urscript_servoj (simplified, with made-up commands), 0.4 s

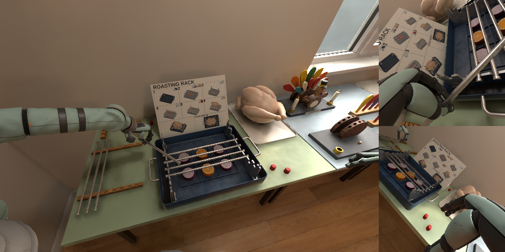R joints 16 67 10 105 124 -93 9, 441 -367 254, -5 19 -98, 76 64 9, 80, tips 12 -7 104, 17 85 105, 3 85 106. L joints 69 85 -83 106 85 -41 34, 498 338 141, -8 5 -100, -92 37 9, 5, tips 13 -30 105, 18 -47 103, 4 -47 102. Torso joints 260. Base. Head 16 37. Camera 133 24 633, 70 22 -68, 27 -96 -3
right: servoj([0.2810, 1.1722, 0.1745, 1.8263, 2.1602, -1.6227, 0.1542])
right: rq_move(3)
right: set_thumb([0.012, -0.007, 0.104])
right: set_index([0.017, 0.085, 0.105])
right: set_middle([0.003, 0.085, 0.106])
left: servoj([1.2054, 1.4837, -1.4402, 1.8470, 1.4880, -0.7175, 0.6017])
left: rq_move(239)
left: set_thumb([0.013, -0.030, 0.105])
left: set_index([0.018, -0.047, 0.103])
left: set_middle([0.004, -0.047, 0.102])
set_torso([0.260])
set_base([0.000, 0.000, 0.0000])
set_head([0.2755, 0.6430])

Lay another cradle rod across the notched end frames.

right: servoj([0.2784, 1.1689, 0.1741, 1.8257, 2.1573, -1.6218, 0.1520])
right: set_thumb([0.012, -0.007, 0.105])
left: servoj([1.2882, 1.2629, -1.4031, 1.8415, 1.2487, -1.0348, 1.3288])
left: rq_move(255)
left: set_thumb([0.014, -0.041, 0.101])
left: set_index([0.017, -0.042, 0.101])
left: set_middle([0.004, -0.042, 0.099])
set_base([0.000, 0.000, 0.0002])
